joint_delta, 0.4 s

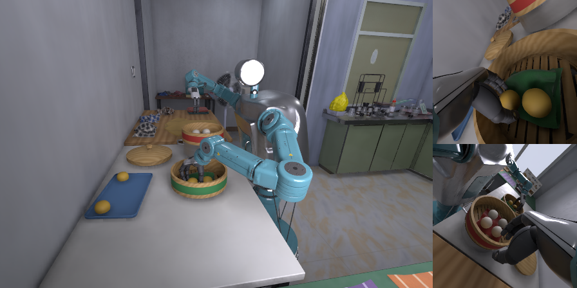R joints 142 82 -99 114 135 -89 -50, 392 -307 1003, 0 0 -100, 1 100 0, 40, tips 15 19 124, 21 74 125, 4 74 125. L joints 53 73 -40 132 76 -59 4, 456 228 819, 2 -3 -100, -66 75 -4, 56, tips 15 -11 124, 22 -82 125, 4 -83 125. Torso joints 154. Base. Camera 512 987 1274, -18 -92 -36, -98 18 3

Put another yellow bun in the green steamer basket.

R500500500499500500500501t500500500i500500500m500500500 L583469530492556409521501t500500500i500500500m500500500
